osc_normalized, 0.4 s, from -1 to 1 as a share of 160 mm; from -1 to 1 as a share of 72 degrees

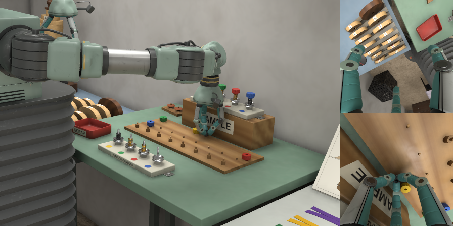R 622 -223 31, 0 0 -100, -50 87 0, 8, tips 0 -11 146, 10 6 146, -11 6 146. L 382 231 260, 0 0 -100, 0 -100 0, 142, tips 0 82 147, 71 -41 147, -71 -41 147. Base. Camera -494 -1268 559, 64 70 -30, 75 -66 4

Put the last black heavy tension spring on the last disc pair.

[-0.041, -0.011, 0.186, 0.000, 0.000, 0.000, 1.00, 0.000, 0.000, 0.000, 0.007, -0.001, 0.002, 0.000, 0.000, 0.000, 0.000, 0.000, 0.000, 0.000, 0.000, 0.000, -1.00, 0.000, 0.000, 0.000, 0.000, 0.000, 0.000, 0.000, 0.000, 0.000, 0.000, 0.000, 0.000]
